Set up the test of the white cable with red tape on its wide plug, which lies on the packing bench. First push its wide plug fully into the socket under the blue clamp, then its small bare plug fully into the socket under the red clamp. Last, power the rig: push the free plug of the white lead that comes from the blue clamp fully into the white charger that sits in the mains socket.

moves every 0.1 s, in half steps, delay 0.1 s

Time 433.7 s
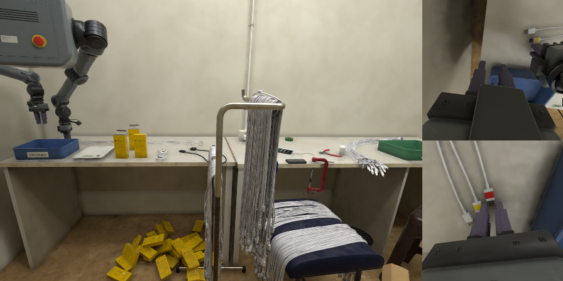C516 R247613598500600500534500406015e298498567 L212577593500600500600500506027e180480533

R497512499e500486512
R512512500e504492516
R511508503e504500507
R502504499500500500500e500502500
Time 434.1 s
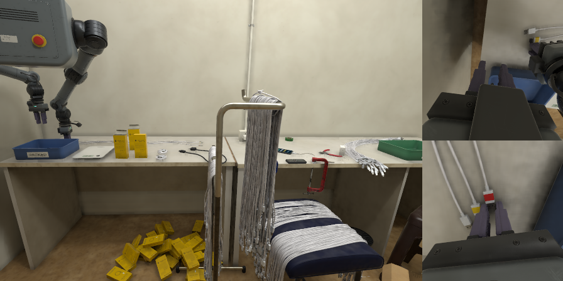C516 R247615598500600500534500406015e298497568 L212577593500600500600500506027e180480533

hold
hold
R501500502500500500484
hold
hold
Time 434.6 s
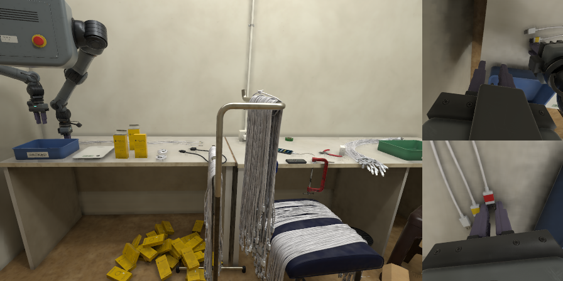C516 R247615598500600500534500406015e298497568 L212577593500600500600500506027e180480533

hold
hold
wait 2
R503482501
R507464501
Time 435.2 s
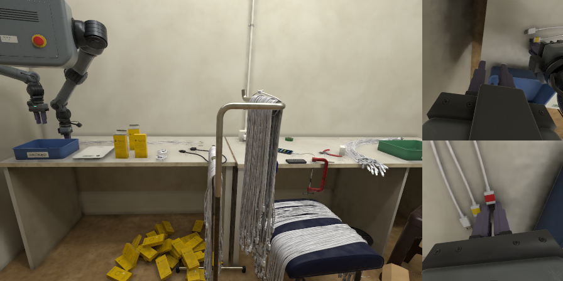C516 R247614598500600500534500406011e298495571 L212577592500600500600500506027e180480533

R506448503496500509500e554454589
R504440500490500519500e582458599
R505432504486500533500e612454603
R507424508480498547500
